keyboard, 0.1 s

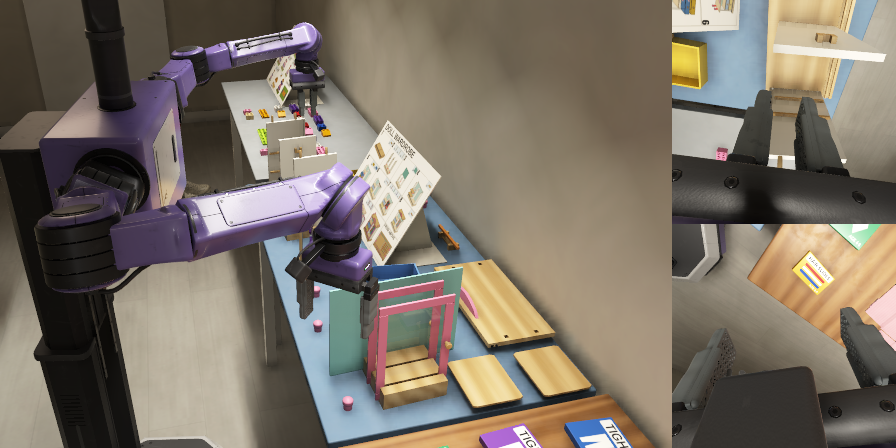R 4 614 806, 0 100 0, 89 0 -45, 94. L -80 646 1846, 0 100 0, -97 0 -25, 23. Base. Camera 962, 0 49 87, 100 -1 0

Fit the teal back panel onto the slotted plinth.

L> d11 r4 s25 e2
